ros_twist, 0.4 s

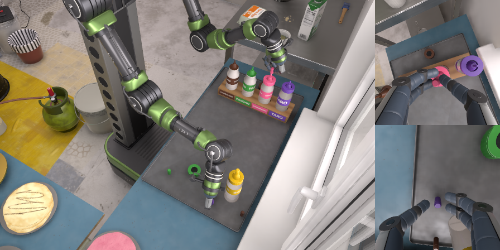R 658 -332 41, 0 1 -100, -35 94 1, 27, tips 0 -22 145, 12 21 147, -12 21 147. L 593 222 242, -5 36 -93, 93 -31 -17, 4, tips 0 11 145, 12 -7 145, -12 -13 147. Base. Camera 885 -777 1137, -36 49 -79, 81 59 -1

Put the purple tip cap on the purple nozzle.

right_twist: {linear: {x: 0.000, y: 0.001, z: -0.016}, angular: {x: 0.00, y: 0.00, z: 0.00}}
right_gripper: {position: 0.011}
right_thumb: {thumb_x: 0.000, thumb_y: 0.014, thumb_z: -0.003}
right_index: {index_x: 0.000, index_y: -0.012, index_z: -0.002}
right_middle: {middle_x: 0.000, middle_y: -0.012, middle_z: -0.002}
left_twist: {linear: {x: 0.000, y: 0.001, z: -0.038}, angular: {x: 0.00, y: 0.00, z: 0.00}}
left_gripper: {position: 0.000}
left_thumb: {thumb_x: 0.000, thumb_y: -0.004, thumb_z: 0.000}
left_index: {index_x: 0.000, index_y: 0.000, index_z: 0.000}
left_middle: {middle_x: 0.000, middle_y: 0.003, middle_z: 0.000}
cmd_vel: {linear: {x: 0.000, y: 0.000}, angular: {z: 0.000}}
